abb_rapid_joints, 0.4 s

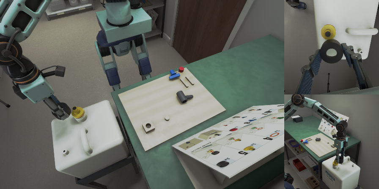R joints 19 47 -37 82 -150 -62 -168, 452 -390 119, 0 0 -100, 96 27 0, 57. Torso joints 358. Base. Camera 842 -203 597, -54 21 -81, 40 92 -3
MoveAbsJ [19.3,46.8,-37.3,81.8,-150.0,-61.6,-168.1], vmax, fine, tool0;
g_MoveTo 56.5;
Set_torso [358.1];
Set_base [0.0,0.0,0.0];

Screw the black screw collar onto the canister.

MoveAbsJ [15.2,44.2,-37.0,90.6,-149.9,-56.3,-167.6], vmax, fine, tool0;
g_MoveTo 46.8;
